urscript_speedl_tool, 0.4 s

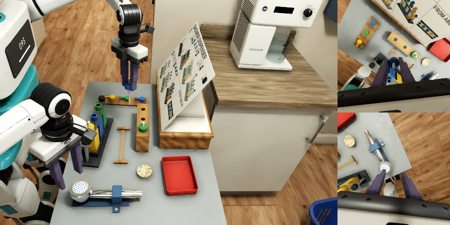R -204 625 433, 0 100 0, -52 0 -85, 50. L -87 585 815, 0 100 0, 77 0 -64, 32. Base. Camera 1638, 7 65 75, 100 -10 0

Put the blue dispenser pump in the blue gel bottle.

speedl(in_tool([0.000, 0.000, 0.000, 0.00, 0.00, 0.00]), a=5) # right
rq_move(154) # right
speedl(in_tool([-0.107, -0.041, -0.048, 0.02, 0.01, -2.19]), a=5) # left
rq_move(211) # left
set_base([0.000, 0.000, 0.000])
